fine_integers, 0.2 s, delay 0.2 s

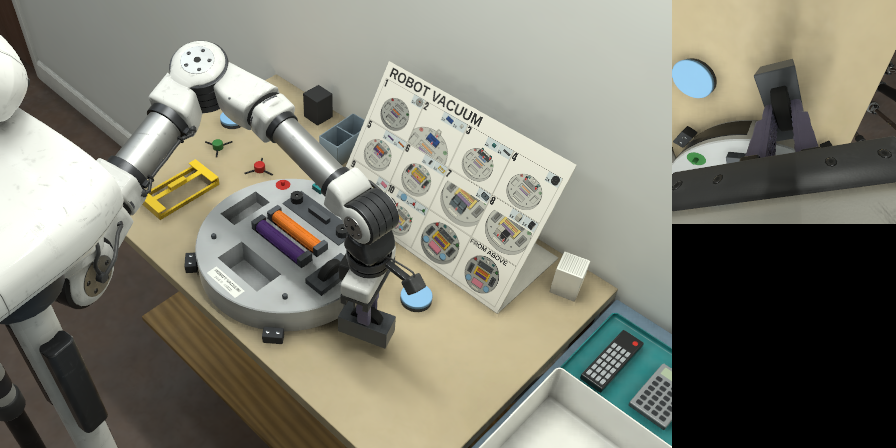R 553 -307 893, 0 -1 -100, -98 -21 0, 17. Base. Camera -98 -742 1906, 55 42 -72, 61 -79 0
55271,-30666,89293,24418,-19720,115,1738,0,0,0

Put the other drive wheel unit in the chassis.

56237,-26641,96284,25721,-18040,19,838,-17,12,-1
